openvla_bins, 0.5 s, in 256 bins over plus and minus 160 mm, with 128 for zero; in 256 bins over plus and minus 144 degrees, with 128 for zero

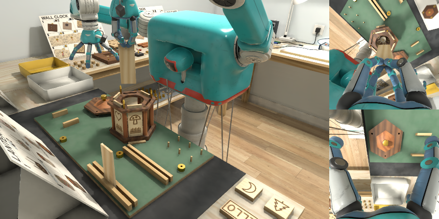R -281 -196 1010, -2 87 49, -100 -2 0, 126, tips 0 -94 108, 94 0 109, 0 92 111, -94 0 109. L -116 -200 756, -1 86 51, -68 37 -64, 6, tips 0 9 122, 9 0 122, 0 -10 122, -9 0 122. Base. Camera 524, 2 -88 -48

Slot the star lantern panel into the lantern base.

128 128 128 128 128 128 255 128 128 128 128 128 128 128 128 128 128 128 128 124 124 183 128 120 124 0 128 128 128 128 128 128 128 128 128 128 128 128 128 128 128
